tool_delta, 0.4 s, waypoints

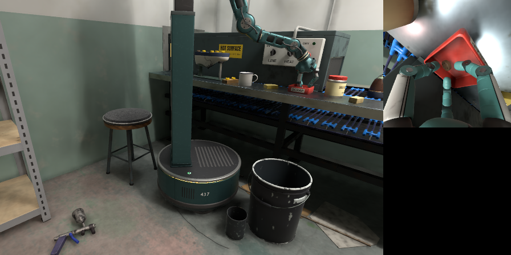R 635 191 1223, 24 93 27, -91 12 41, 35, tips 0 -26 152, 22 13 152, -22 13 152. Base. Camera 910, 1 35 94, 100 -3 0

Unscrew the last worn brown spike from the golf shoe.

R502502480500499500502t500500500i501500500m499501501 B500500500
